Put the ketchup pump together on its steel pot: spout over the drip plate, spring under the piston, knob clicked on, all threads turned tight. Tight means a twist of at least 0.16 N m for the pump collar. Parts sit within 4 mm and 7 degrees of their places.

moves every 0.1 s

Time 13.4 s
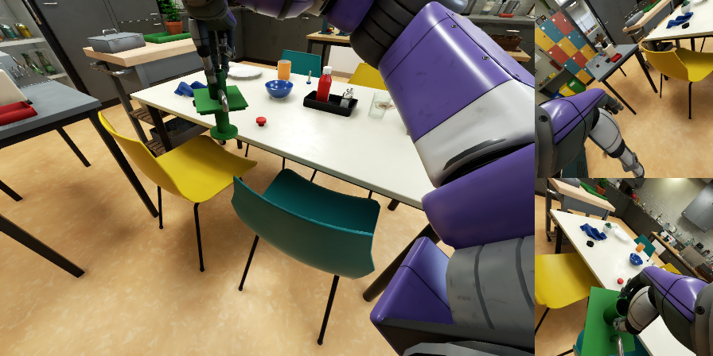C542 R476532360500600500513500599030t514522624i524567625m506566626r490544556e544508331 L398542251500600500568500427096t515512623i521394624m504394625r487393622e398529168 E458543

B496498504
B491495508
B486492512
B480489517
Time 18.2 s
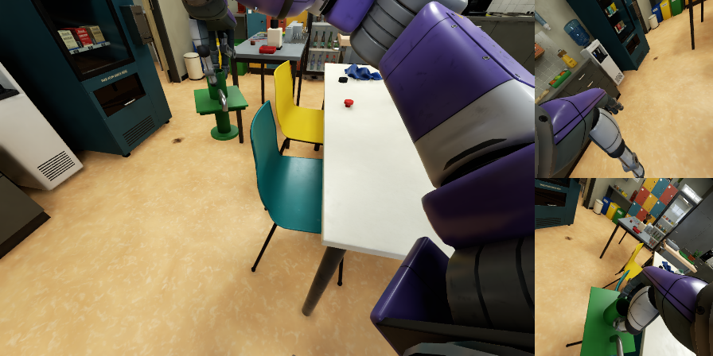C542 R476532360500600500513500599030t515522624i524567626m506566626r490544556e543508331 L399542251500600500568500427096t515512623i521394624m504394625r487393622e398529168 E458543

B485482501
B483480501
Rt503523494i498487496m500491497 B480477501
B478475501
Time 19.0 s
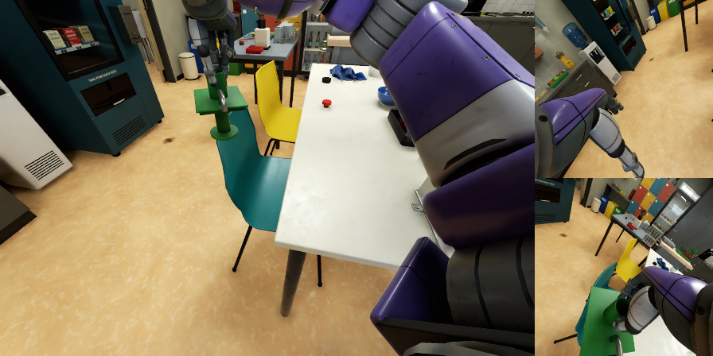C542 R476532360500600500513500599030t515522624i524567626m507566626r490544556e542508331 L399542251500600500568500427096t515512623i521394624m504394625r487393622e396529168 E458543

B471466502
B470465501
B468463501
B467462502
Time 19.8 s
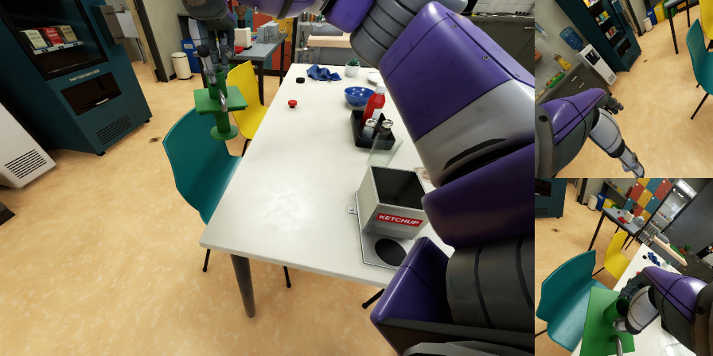C542 R476532360500600500513500599030t515522624i524567626m507566626r490544556e541508331 L399543251500600500568500427096t515512623i521394624m504394625r487393622e396529168 E458543

B465460502
B466461502
B467461502
B467461502
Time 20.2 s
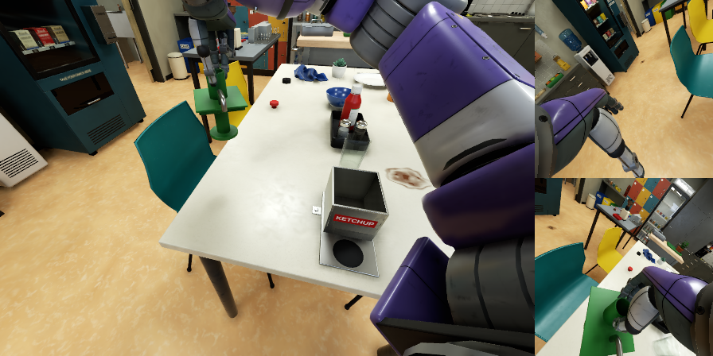C542 R476532360500600500513500599030t515522624i524567626m507566626r490544556e544508331 L399542251500600500568500427096t515512623i521394624m504394625r487393622e399529168 E458543

B467461501
B468463501
B469464502
B470465502
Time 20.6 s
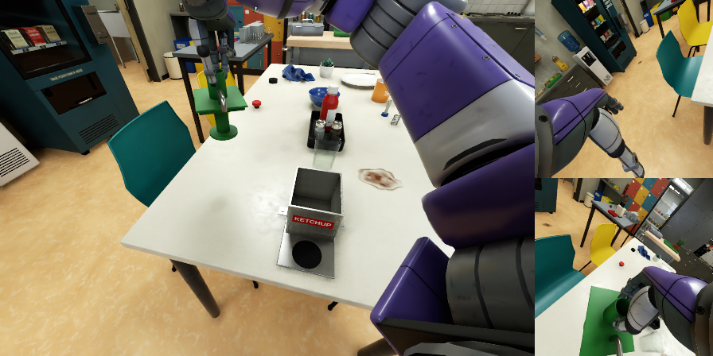C542 R476532360500600500513500599030t515522624i524567626m507566626r490544556e544508331 L399542251500600500568500427096t515512623i521394624m504394625r487393622e399529168 E458543

B472467501
B473469501
B475471502
B477473502
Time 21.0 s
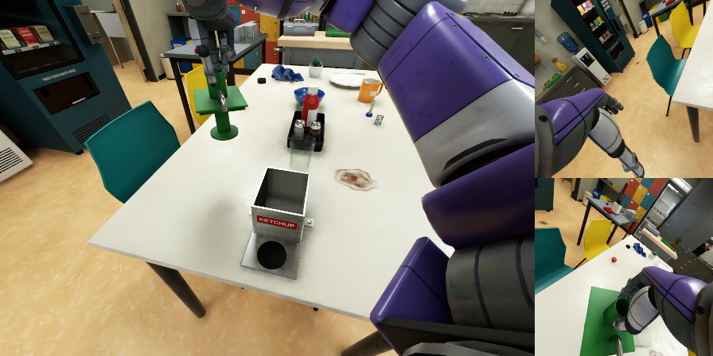C542 R476532360500600500513500599030t515522624i524567626m507566626r490544556e542508331 L399542251500600500568500427096t515512623i521394624m504394625r487393622e396529168 E458543

B478475501
B480477501
B482479501
B485482501
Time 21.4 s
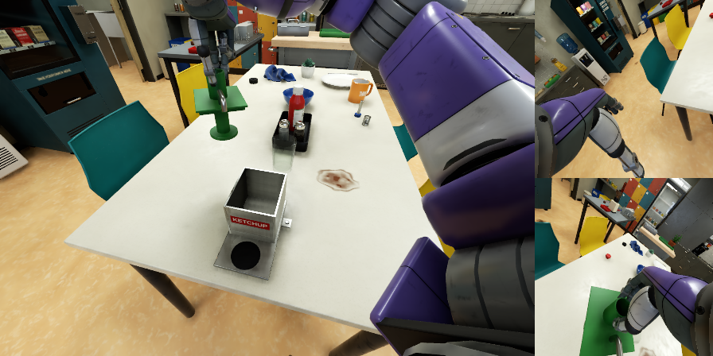C542 R476532360500600500513500599030t515522624i524567626m507566626r490544556e542508331 L398542251500600500568500427096t515512623i521394624m504394625r487393622e397529168 E458543

B488485500
B490488500
B492491500
B494493501
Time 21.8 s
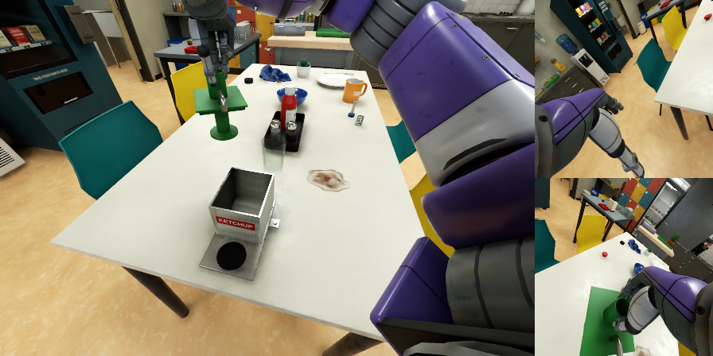C542 R476532360500600500513500599030t515522624i524567626m507566626r490544556e543508331 L398542251500600500568500427096t515512623i521394624m504394625r487393622e398529168 E458543

B496496501
hold
hold
B499499500
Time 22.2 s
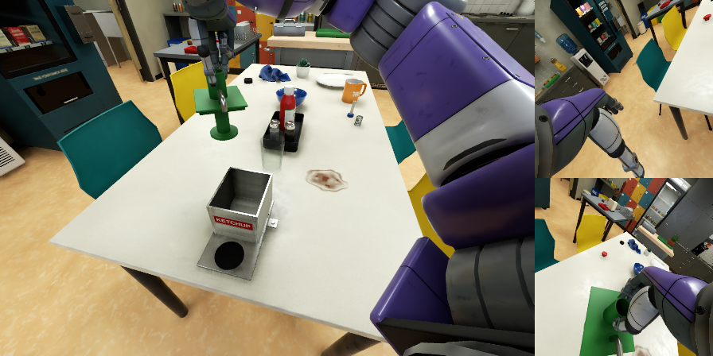C542 R476532360500600500513500599030t515522624i524567626m507566626r490544556e544508331 L399542251500600500568500427096t515512623i521394624m504394625r487393622e399529168 E458543

B498498500
B498497500
B497496500
B497496500
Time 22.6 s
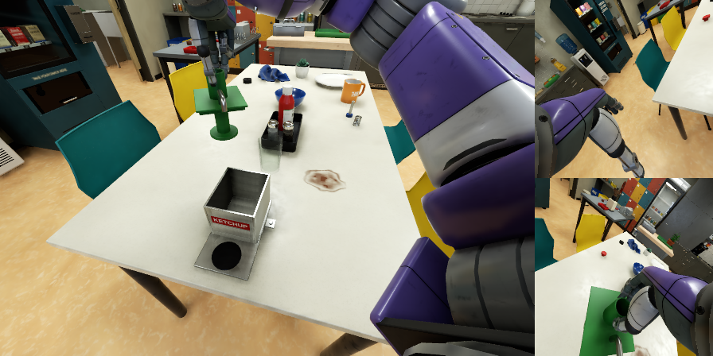C542 R476532360500600500513500599030t515522624i524567626m507566626r490544556e544508331 L399542251500600500568500427096t515512623i521394624m504394625r487393622e398529168 E458543

B496495500
B495495500
B495494500
B495494500
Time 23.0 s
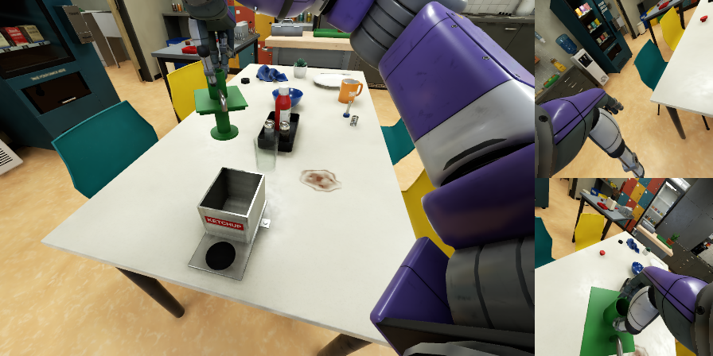C542 R476532360500600500513500599030t515522624i524567626m507566626r490544556e544508331 L399542251500600500568500427096t515512623i521394624m504394625r487393622e398529168 E458543

B495494500
B494493501
B493492501
B493492500
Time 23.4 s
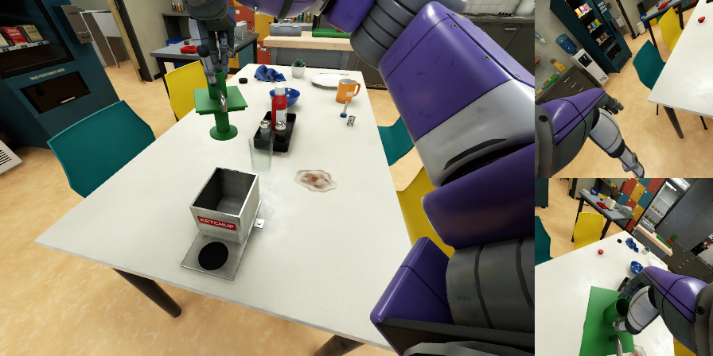C542 R476532360500600500513500599030t515522624i524567626m507566626r490544556e543508331 L399542251500600500568500427096t515512623i521394624m504394625r487393622e398529168 E458543

B493492500
B493492500
B493492501
B493492501
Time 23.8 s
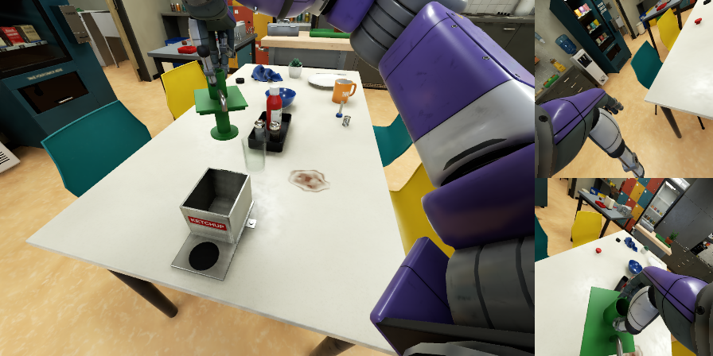C542 R476532360500600500513500599030t515522624i524567626m507566626r490544556e544508331 L399542251500600500568500427096t515512623i521394624m504394625r487393622e398529168 E458543

B493492500
B493492500
B493492500
B493492501
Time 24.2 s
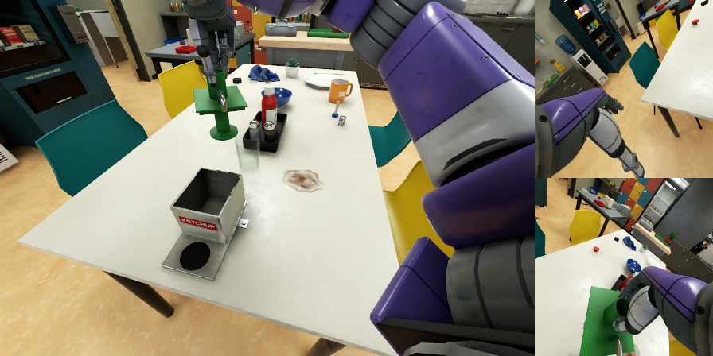C542 R476532360500600500513500599030t515522624i524567626m507566626r490544556e544508331 L399542251500600500568500427096t515512623i521394624m504394625r487393622e398529168 E458543

B494492500
B494493500
B494493500
B495494501
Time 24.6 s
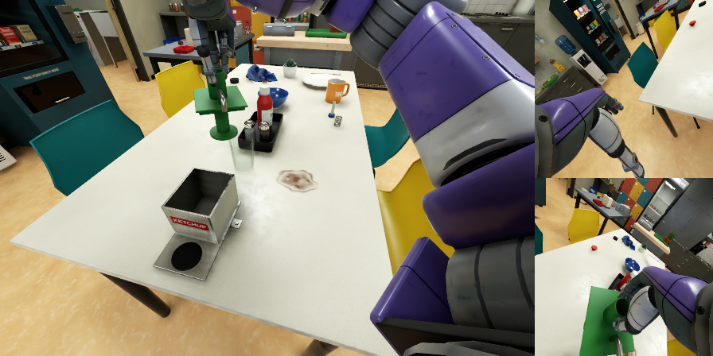C542 R476532360500600500513500599030t515522624i524567626m507566626r490544556e544508331 L399542251500600500568500427096t515512623i521394624m504394625r487393622e398529168 E458543

B495494501
B495495500
B496495500
B497496500
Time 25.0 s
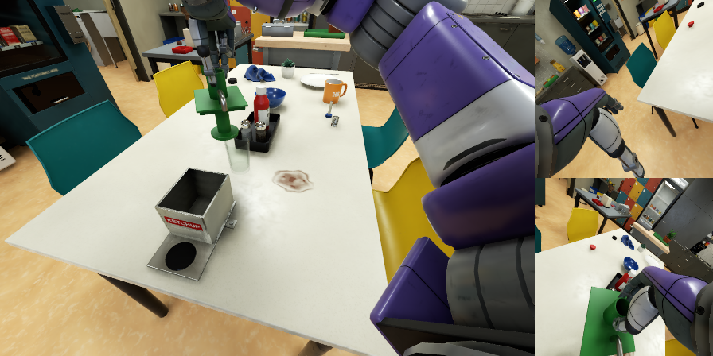C542 R476532360500600500513500599030t515522624i524567626m507566626r490544556e544508331 L399542251500600500568500427096t515512623i521394624m504394625r487393622e398529168 E458543

B497497500
B498497500
B498498500
hold
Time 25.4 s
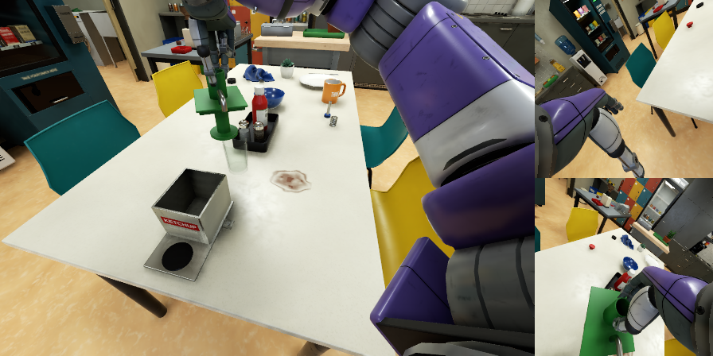C542 R476532360500600500513500599030t515522624i524567626m507566626r490544556e544508331 L399542251500600500568500427096t515512623i521394624m504394625r487393622e398529168 E458543

hold
hold
hold
hold
Rm500492498
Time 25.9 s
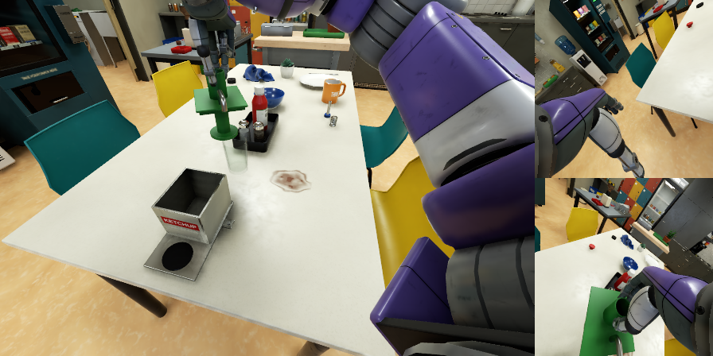C542 R476532360500600500513500599030t515522624i524567626m507566626r490544556e544508331 L399542251500600500568500427096t515512623i521394624m504394625r487393622e398529168 E458543

hold
hold
hold
hold
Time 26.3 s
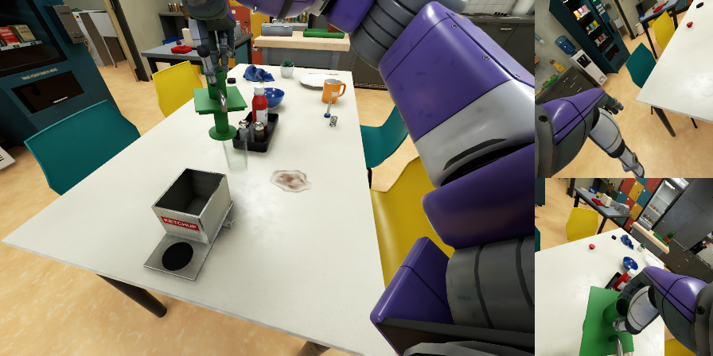C542 R476532360500600500513500599030t515522624i524567626m507566626r490544556e544508331 L399542251500600500568500427096t515512623i521394624m504394625r487393622e398529168 E458543

hold
hold
hold
hold
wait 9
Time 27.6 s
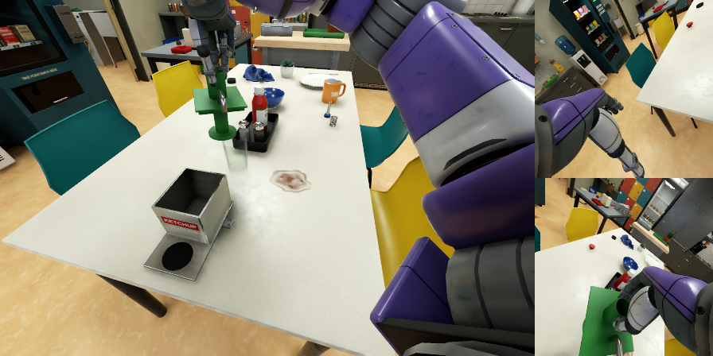C542 R476532360500600500513500599030t515522624i524567626m507566626r490544556e544508331 L399542251500600500568500427096t515512623i521394624m504394625r487393622e398529168 E458543

R500491499
R499485496500501500500
R495488484500506500500t504523494m499491497e490488496
R490497472500511499500e485479492
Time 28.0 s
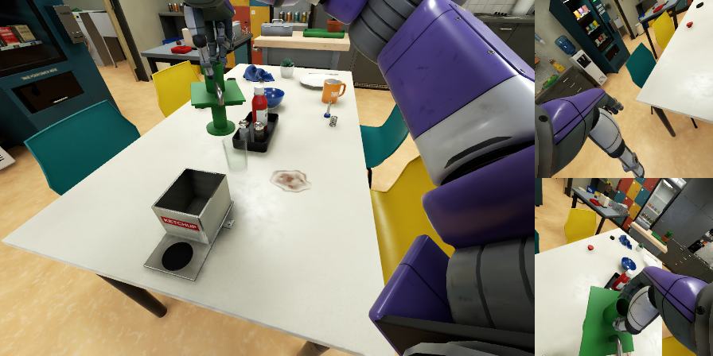C542 R475528357500600500517500599030t515522624i524567626m507566626r490544556e542506330 L398542251500600500568500427096t515512623i521394624m504394625r487393622e398529168 E458543

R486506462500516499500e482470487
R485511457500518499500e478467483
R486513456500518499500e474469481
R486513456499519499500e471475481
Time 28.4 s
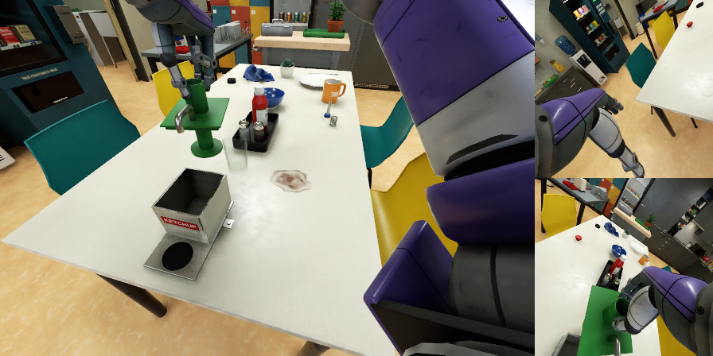C542 R470531342501600500537499593030t517522625i524568626m506566626r490544556e533492323 L399542251500600500568500427096t515512623i521394624m504394625r487393622e399529168 E458543

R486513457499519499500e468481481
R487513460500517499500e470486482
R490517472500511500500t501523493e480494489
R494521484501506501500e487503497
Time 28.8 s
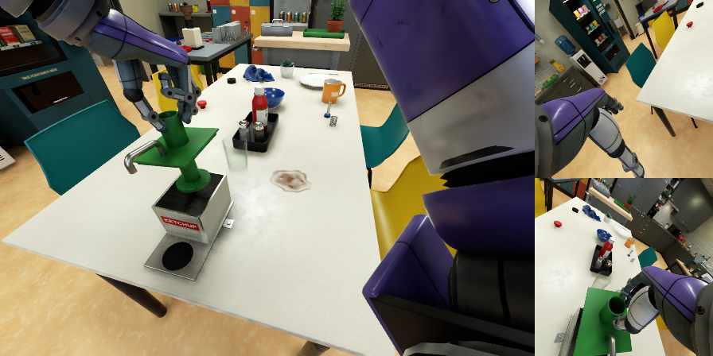C542 R464539323502600500561498579011t517534622i523560624m506560624r490544556e521486316 L399542251500600500568500427096t515512623i521394624m504394625r487393622e399529168 E458543

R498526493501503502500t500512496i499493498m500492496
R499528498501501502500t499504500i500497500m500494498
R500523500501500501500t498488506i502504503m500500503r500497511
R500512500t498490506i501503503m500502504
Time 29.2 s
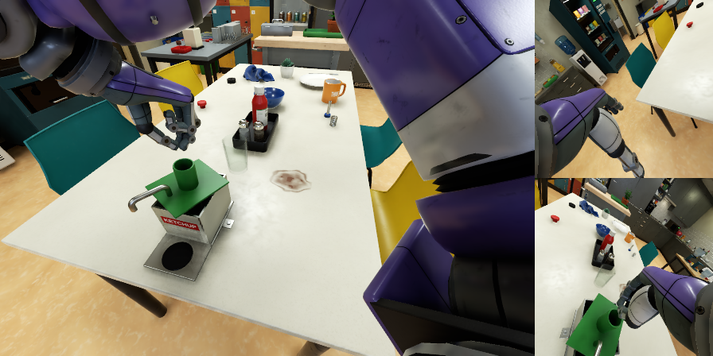C542 R464549321500600502563498578000t516542621i523556623m506554623r490542558e518490318 L399542251500600500568500427096t515512623i521394624m504394625r487393622e399529168 E458543

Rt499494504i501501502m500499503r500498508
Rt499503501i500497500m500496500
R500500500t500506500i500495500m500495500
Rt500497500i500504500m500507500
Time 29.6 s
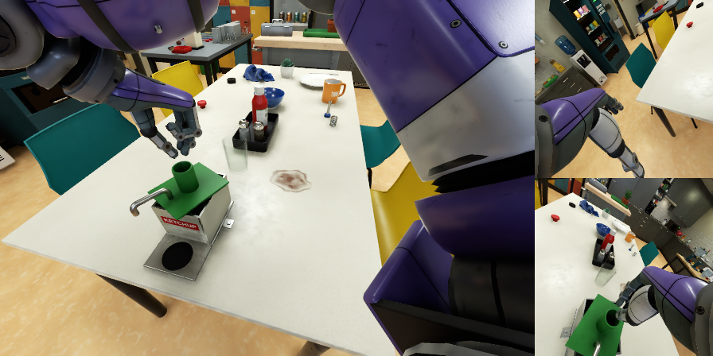C542 R464550321500600502563498578001t515538625i524555625m506552625r490540566e518491318 L399542251500600500568500427096t515512623i521394624m504394625r487393622e398529168 E458543

R500502500500497500500t500490500i500511500m500514500
R500504499500494500500t500484500i500516500m500519500
R500506499499492500500t500482500i500517500m500518500
R499508499499490500500t500485500i500514500m500514500
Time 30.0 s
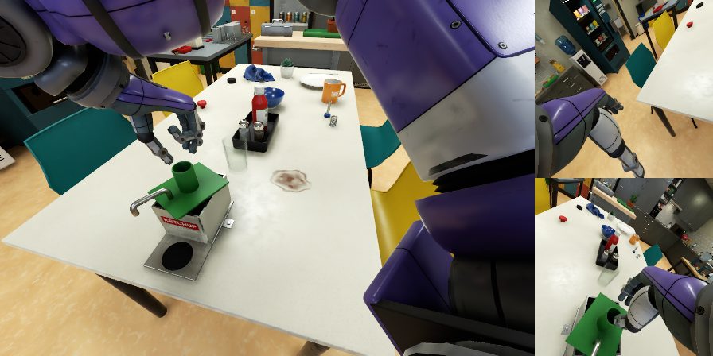C542 R464552321500600502557498582033t515523625i524571625m506571626r490540566e519491319 L399542251500600500568500427096t515512623i521394624m504394625r487393622e398529168 E458543

R499509499499488500500
R500508499499488500500t500501500i500498500m500498500
R500507499499490500500t500501500i500499500m500499500
R500508499499493500500
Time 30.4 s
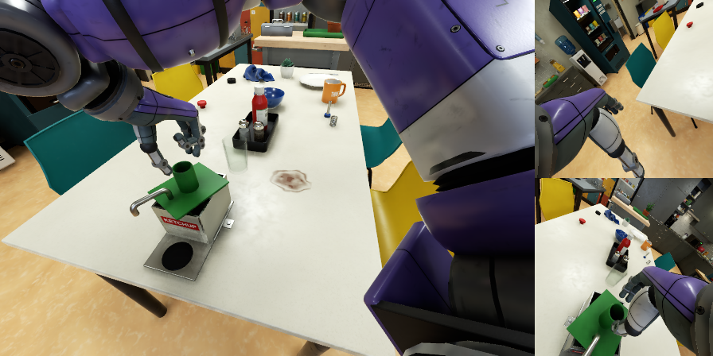C542 R463555321500600500543500591044t515517625i524576625m506576625r490540566e522493321 L399542251500600500568500427096t515512623i521394624m504394625r487393622e398529168 E458543

R500510499500496500500
R500512500
R500512500
R500511500t500504500i500496500m500496500
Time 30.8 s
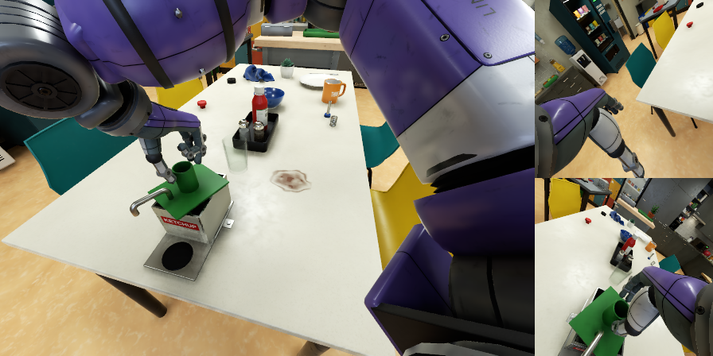C542 R463559321500600500539500592046t515517625i524577625m506577626r490540566e522495322 L399542251500600500568500427096t515512623i521394624m504394625r487393622e398529168 E458543

Rt500505500i500495500m500495500
Rt500505500i500495500m500495500
Rt500505500i500495500m500495500
Rt500500499i500495500m500495500
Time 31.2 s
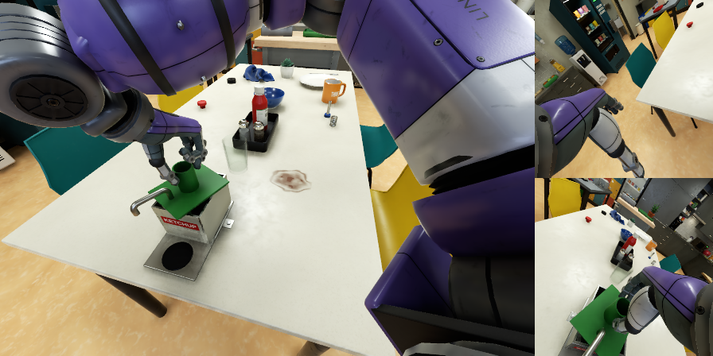C542 R463562321500600500539500592036t515521625i524572625m506572625r490540566e521496322 L399542251500600500568500427096t515512623i521394624m504394625r487393622e398529168 E458543

Rt500499500i500495500m500495500
Rt500502500i500499500m500499500
R500500500t501513498i499497499m500497499r500500499
Rt502521495i499494498m500494497r500500497
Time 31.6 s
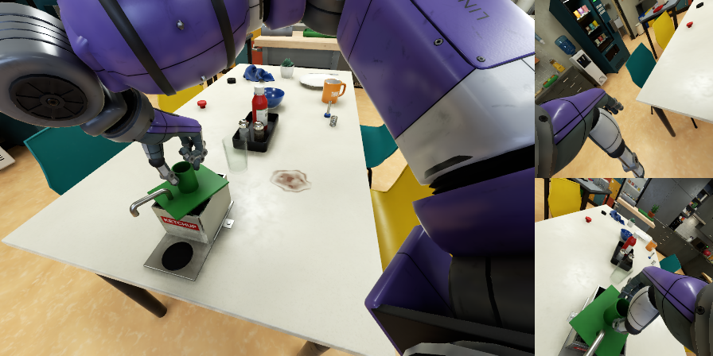C542 R463561321500600500539500592032t515522625i524569626m506568626r490540566e521496322 L399542251500600500568500427096t515512623i521394624m504394625r487393622e398529168 E458543

R500499500t502524493i499490497m500491496
R500495501t502521494i499489497m500490496r500500497
R500493501500498500500t501521494i498488497m499489496r500500497
R500494500500495501500i498488497
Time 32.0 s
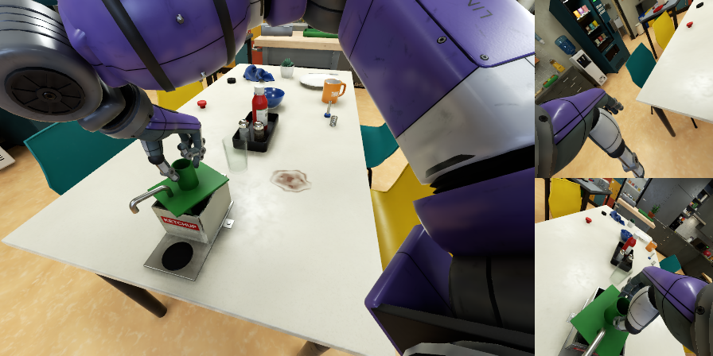C542 R463560321500600500538500592030t515524624i524570625m506568625r490540562e522495322 L399542251500600500568500427096t515512623i521394624m504394625r487393622e398529168 E458543

R500496500501492501500r500500497
R500497501502488501500
R501498501502485501500r500501497e512496501
R501498501502485501500
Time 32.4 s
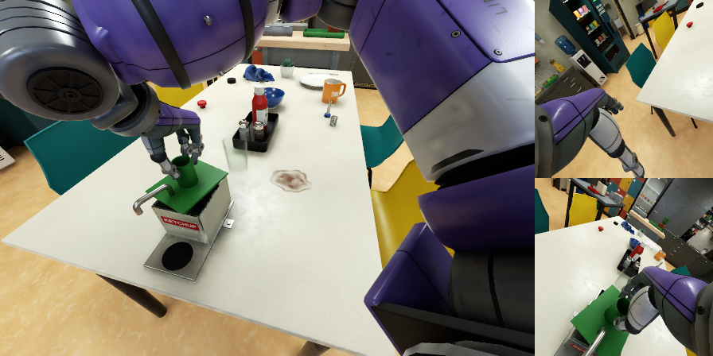C542 R463559321498600502522498597030t515524624i524569625m505568625r490541559e526494323 L399542251500600500568500427096t515512623i521394624m504394625r487393622e399529168 E458543

R500497500502485501500
R500498500502486501500r500501498e513507506
R500498501502488501500e511513508
R501499501501491500500
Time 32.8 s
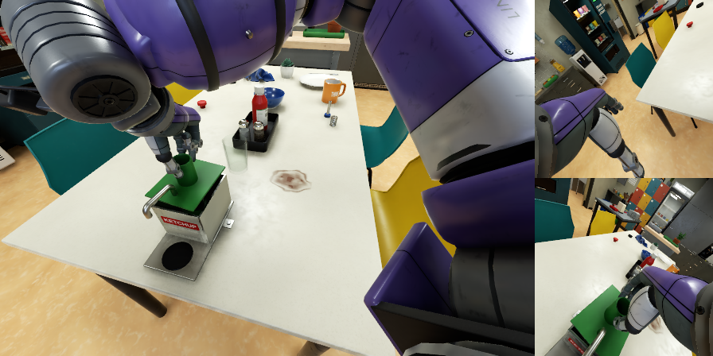C542 R463558321496600505502495600030t515524624i524569625m505568625r490542556e532496325 L399542251500600500568500427096t515512623i521394624m504394625r487393622e398529168 E458543

R501498501501495500500
R500499500
hold
hold
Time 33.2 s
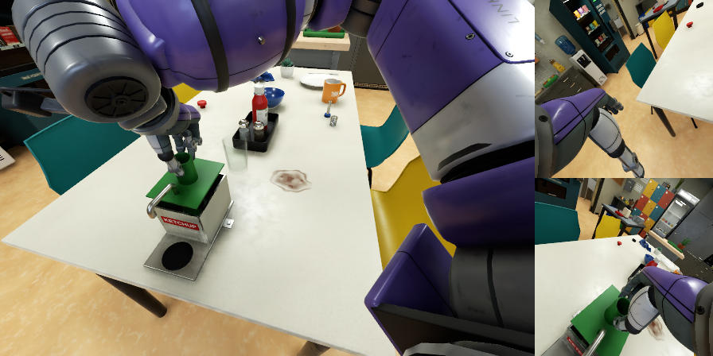C542 R463558322496600506497494600030t515524624i524569625m505568625r490542556e533497326 L399542251500600500568500427096t515512623i521394624m504394625r487393622e398529168 E458543

hold
hold
R500502499501499501500
R500504499
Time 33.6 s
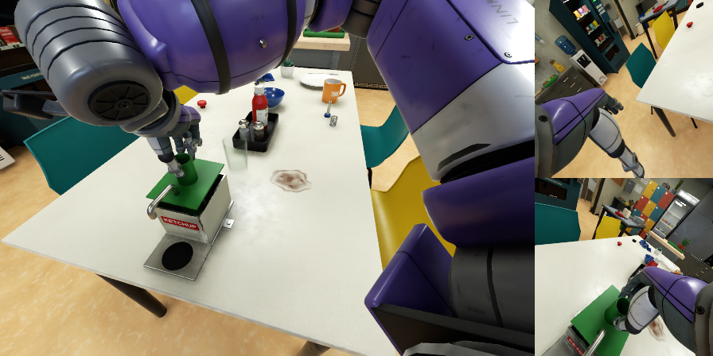C542 R463558322495600506497494600030t515524624i524569625m505568625r490542556e533497326 L399542251500600500568500427096t515512623i521394624m504394625r487393622e398529168 E458543

R500505499501500501500
R500505499
R500505499
R501504499
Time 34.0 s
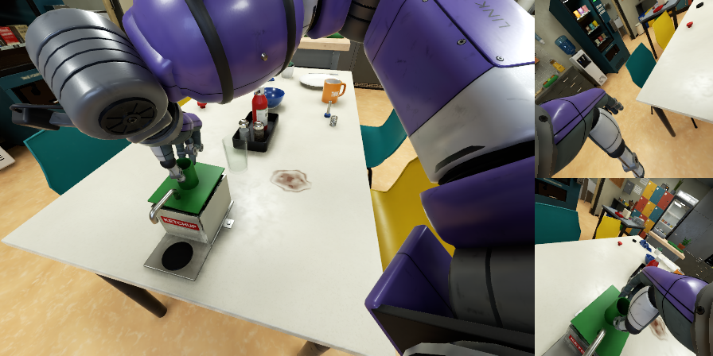C542 R463561321494600507497493600030t515524624i524569625m505568625r490542556e532498326 L399542251500600500568500427096t515512623i521394624m504394625r487393622e399529168 E458543

R502502498
R502501497
R501501497499500499500
R500502499498500499500
